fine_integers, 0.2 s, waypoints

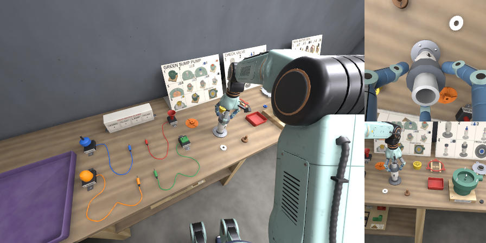R 523 -66 120, 0 0 -100, -10 100 0, 59, tips 0 -37 146, 33 19 146, -32 19 146. Camera 57 202 618, 68 -7 -73, -10 -100 0
52282,-6606,12033,-1537,31367,4,5890,0,-3725,14616,3263,1863,14634,-3250,1875,14643

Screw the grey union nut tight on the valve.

52285,-6602,12037,-1401,31374,4,5205,0,-3325,14616,2863,1663,14634,-2850,1675,14643
